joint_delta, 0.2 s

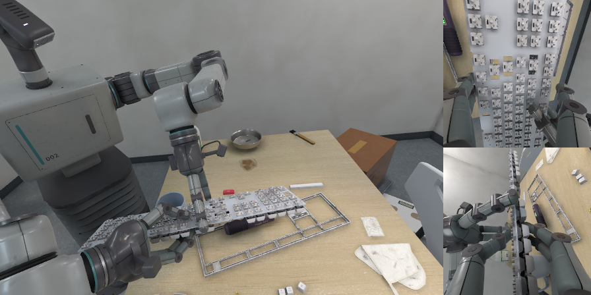R joints 65 0 -17 79 80 -89 110, 709 63 227, -6 94 -35, 37 -30 -88, 15, tips 0 -15 144, 12 16 146, -12 19 146. L joints 117 42 -95 89 -93 65 15, 705 113 218, 45 -22 -86, 70 -51 50, 126, tips 0 75 146, 12 -74 147, -12 -73 147. Torso joints 147. Camera 1000 -61 581, -65 55 -53, 69 71 -11

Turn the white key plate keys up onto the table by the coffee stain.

R501500501499502499500485t500534479i500472487m500469485 L500500500501500500500500t500500499i500499500m500499500
